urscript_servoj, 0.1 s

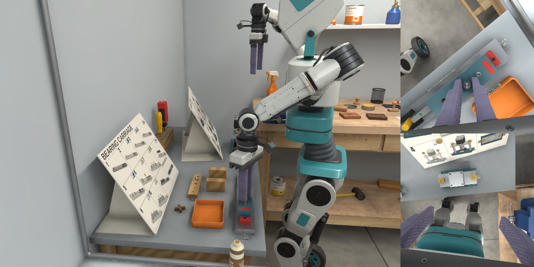R joints 140 20 -92 97 -41 98 -99, 302 -38 387, 0 0 -100, 0 -100 0, 128. L joints 37 127 -71 114 -70 55 -30, 189 576 76, 0 0 -100, 28 96 0, 20. Torso joints 384. Base. Camera -16 1461 623, 35 -87 -34, -93 -37 -2
servoj([2.4485, 0.3437, -1.6022, 1.6999, -0.7127, 1.7140, -1.7335]) # right
rq_move(0) # right
servoj([0.6429, 2.2241, -1.2407, 1.9977, -1.2266, 0.9645, -0.5254]) # left
rq_move(216) # left
set_torso([0.384])
set_base([0.000, 0.000, 0.0000])

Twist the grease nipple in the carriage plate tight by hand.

servoj([2.4484, 0.3438, -1.6022, 1.7007, -0.7125, 1.7133, -1.7329]) # right
servoj([0.5871, 2.2378, -1.2236, 1.9983, -1.1922, 0.9257, -0.0734]) # left
set_base([0.000, 0.000, 0.0002])
